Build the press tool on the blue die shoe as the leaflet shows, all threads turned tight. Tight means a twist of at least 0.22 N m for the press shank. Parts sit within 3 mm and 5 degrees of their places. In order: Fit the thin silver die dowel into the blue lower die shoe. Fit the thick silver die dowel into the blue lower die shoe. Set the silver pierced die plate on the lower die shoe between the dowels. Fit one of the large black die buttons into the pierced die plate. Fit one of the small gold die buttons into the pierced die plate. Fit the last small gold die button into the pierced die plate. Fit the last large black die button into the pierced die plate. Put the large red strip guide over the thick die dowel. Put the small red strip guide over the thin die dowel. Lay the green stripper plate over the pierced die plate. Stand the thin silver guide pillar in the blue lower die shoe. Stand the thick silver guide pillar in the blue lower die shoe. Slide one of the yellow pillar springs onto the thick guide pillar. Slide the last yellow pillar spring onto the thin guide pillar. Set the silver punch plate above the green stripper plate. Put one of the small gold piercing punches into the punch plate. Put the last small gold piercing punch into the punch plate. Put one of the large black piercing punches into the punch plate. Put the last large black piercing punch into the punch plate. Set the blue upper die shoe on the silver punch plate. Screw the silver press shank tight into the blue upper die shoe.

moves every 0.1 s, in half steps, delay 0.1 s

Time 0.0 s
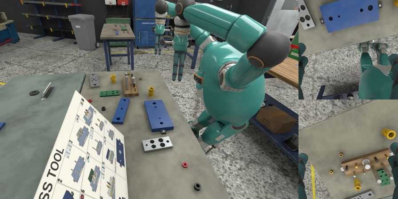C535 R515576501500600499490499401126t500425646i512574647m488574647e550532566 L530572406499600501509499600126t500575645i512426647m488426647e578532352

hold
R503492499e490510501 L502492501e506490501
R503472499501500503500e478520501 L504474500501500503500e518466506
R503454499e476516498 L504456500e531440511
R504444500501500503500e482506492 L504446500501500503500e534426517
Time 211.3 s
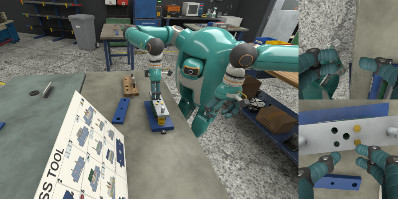C535 R505606412503600494511494401023t500479646i512520647m488520647e470551485 L567598360500600500402500483030t500524630i512477631m488477631e642538353

R458508593502526501500e468492592
R456512592504526500500
R456514592504526500500
R457518591504526500500
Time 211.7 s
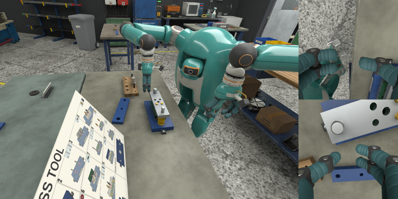C535 R496608432501600495491496401023t500479646i512520647m488520647e464550505 L567598360500600500402500483030t500524630i512477631m488477631e642538353

R456518592504526500500
R458518593504526500500
R459518592504526500500
R458518589504526500500
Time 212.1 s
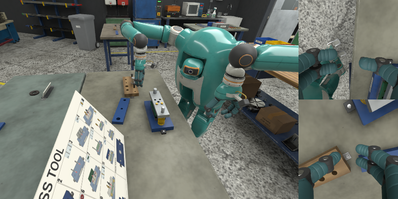C535 R486612452500600498471498404023t500479646i512520647m488520647e463550527 L567598360500600500402500483030t500524630i512477631m488477631e642538353

R459518587503526499500e519490592
R463520580502524501500e523486585
R472522560502518501500
R483522534503510499500
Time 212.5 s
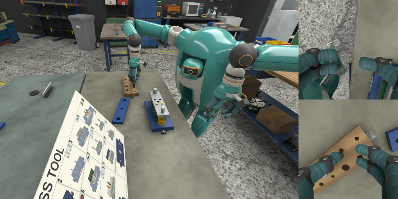C535 R477616470500600499454499411023t500479646i512520647m488520647e467549545 L567598360500600500402500483030t500524630i512477631m488477631e642538353

R494516515
hold
hold
hold
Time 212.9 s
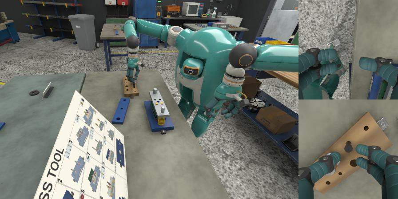C535 R476619473500600500452500412023t500479646i512520647m488520647e468549546 L567598360500600500402500483030t500524630i512477631m488477631e642538353

hold
R500514500
R500528500
R502530501
R500524500t500504500i500495500m500495500
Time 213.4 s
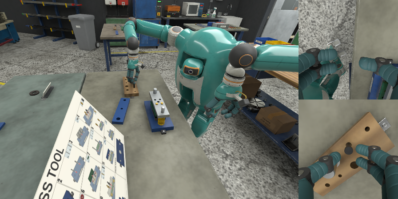C535 R476623473500600500452501412023t500479646i512520647m488520647e467551546 L567598360500600500402500483030t500524630i512477631m488477631e642538353

R501518498t500505500
R500512500t500505500i500495500m500495500
R500506500t500505500i500494500m500495500
Rt500505500i500494500m500495500
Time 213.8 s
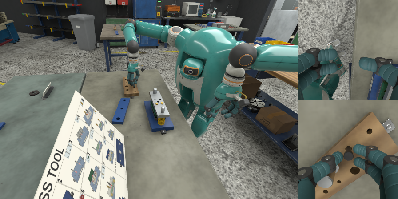C535 R476626473500600500452500412014t500484646i512515647m488515647e467553545 L567598360500600500402500483030t500524630i512477631m488477631e642538353

Rt500505500i500494500m500495500
Rt500501500i500497500m500494500
Rt500503499i500497499m500498499
Rt500507497i500495498m500496498
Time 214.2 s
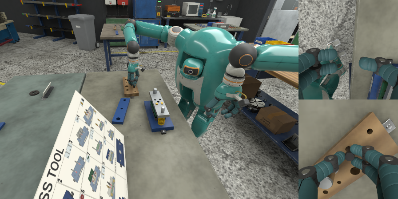C535 R476626473500600500452500412008t500486646i512511648m488511648e467553545 L567598360500600500402500483030t500524630i512477631m488477631e642538353

Rt500509496i500494497m500496497
hold
R500498500t500509496i500493497m500494497
R500480500t500508497m500494498
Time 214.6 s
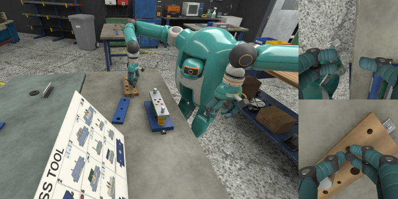C535 R476626473500600500452500412006t500488645i512511647m488511646e467553545 L567598360500600500402500483030t500524630i512477631m488477631e642538353

R501458498
R506442490499496502500
R514436480500492500500
R527440460500486500500
